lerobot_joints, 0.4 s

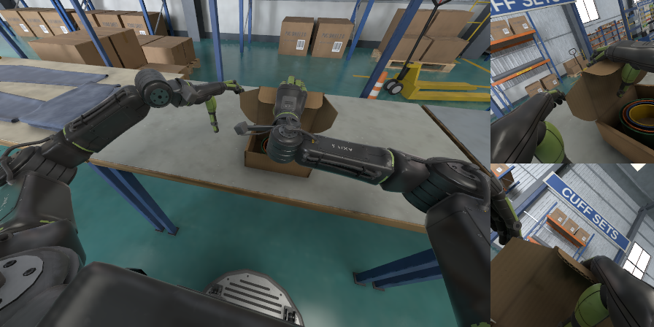R joints 82 16 -85 105 -9 -88 86, 592 25 158, 82 2 -57, 57 1 82, 96, tips 15 -13 123, 21 106 124, 4 106 125, -13 107 122, -28 104 102. L joints 66 60 -50 110 75 -47 26, 544 181 131, 28 -42 -86, -83 34 -44, 96, tips 14 28 114, 21 -122 114, 4 -122 115, -12 -123 111, -29 -119 91. Torso joints 227. Base. Head 14 48. Camera 96 21 414, 65 16 -74, 24 -97 0
{"right_j1.pos": 81.8, "right_j2.pos": 15.9, "right_j3.pos": -85.3, "right_j4.pos": 105.4, "right_j5.pos": -9.3, "right_j6.pos": -87.7, "right_j7.pos": 85.8, "right_grip.pos": 100, "right_thumb_x.pos": 15.0, "right_thumb_y.pos": -12.5, "right_thumb_z.pos": 122.8, "right_index_x.pos": 21.1, "right_index_y.pos": 105.8, "right_index_z.pos": 124.1, "right_middle_x.pos": 3.8, "right_middle_y.pos": 106.3, "right_middle_z.pos": 125.4, "right_ring_x.pos": -12.6, "right_ring_y.pos": 106.9, "right_ring_z.pos": 121.9, "right_little_x.pos": -27.6, "right_little_y.pos": 104.3, "right_little_z.pos": 102.2, "left_j1.pos": 65.5, "left_j2.pos": 60.2, "left_j3.pos": -50.0, "left_j4.pos": 109.8, "left_j5.pos": 75.1, "left_j6.pos": -46.9, "left_j7.pos": 25.9, "left_grip.pos": 100, "left_thumb_x.pos": 14.1, "left_thumb_y.pos": 27.9, "left_thumb_z.pos": 113.6, "left_index_x.pos": 21.2, "left_index_y.pos": -121.9, "left_index_z.pos": 114.1, "left_middle_x.pos": 4.1, "left_middle_y.pos": -122.4, "left_middle_z.pos": 115.0, "left_ring_x.pos": -12.3, "left_ring_y.pos": -122.5, "left_ring_z.pos": 111.5, "left_little_x.pos": -28.9, "left_little_y.pos": -118.7, "left_little_z.pos": 90.6, "t1.pos": 227.0, "forward.pos": 0.0, "left.pos": 0.0, "turn_left.pos": 0.0, "pan.pos": 14.1, "tilt.pos": 48.0}

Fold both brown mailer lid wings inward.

{"right_j1.pos": 81.1, "right_j2.pos": 16.0, "right_j3.pos": -85.9, "right_j4.pos": 104.9, "right_j5.pos": -9.8, "right_j6.pos": -87.3, "right_j7.pos": 86.6, "right_grip.pos": 100, "right_thumb_x.pos": 15.1, "right_thumb_y.pos": -12.5, "right_thumb_z.pos": 123.3, "right_index_x.pos": 21.2, "right_index_y.pos": 107.3, "right_index_z.pos": 123.3, "right_middle_x.pos": 3.9, "right_middle_y.pos": 106.4, "right_middle_z.pos": 125.3, "right_ring_x.pos": -12.5, "right_ring_y.pos": 106.3, "right_ring_z.pos": 121.8, "right_little_x.pos": -28.8, "right_little_y.pos": 105.4, "right_little_z.pos": 102.1, "left_j1.pos": 65.6, "left_j2.pos": 59.8, "left_j3.pos": -50.1, "left_j4.pos": 109.6, "left_j5.pos": 74.9, "left_j6.pos": -47.0, "left_j7.pos": 26.0, "left_grip.pos": 100, "left_thumb_x.pos": 14.9, "left_thumb_y.pos": 28.9, "left_thumb_z.pos": 112.8, "left_index_x.pos": 21.2, "left_index_y.pos": -121.9, "left_index_z.pos": 114.1, "left_middle_x.pos": 4.1, "left_middle_y.pos": -121.6, "left_middle_z.pos": 114.8, "left_ring_x.pos": -12.4, "left_ring_y.pos": -123.0, "left_ring_z.pos": 111.4, "left_little_x.pos": -28.2, "left_little_y.pos": -118.2, "left_little_z.pos": 91.0, "t1.pos": 226.7, "forward.pos": 0.0, "left.pos": 0.0, "turn_left.pos": 0.0, "pan.pos": 14.1, "tilt.pos": 48.0}
